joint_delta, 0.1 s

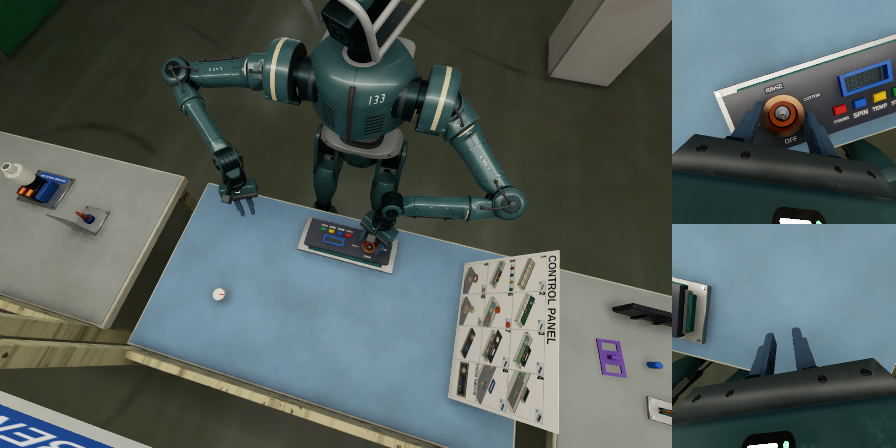R joints 48 82 -70 131 -118 60 27, 367 -294 925, 31 14 -94, 44 -90 1, 24. L joints 55 50 -86 130 -137 75 52, 357 131 881, 29 -16 -94, -50 -87 -1, 56. Torso joints 451. Base. Camera 717 140 1873, -37 -13 -92, -27 96 -2

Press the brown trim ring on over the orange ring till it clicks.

R500500500500499499500500 L502500501499504501498494 B500500500
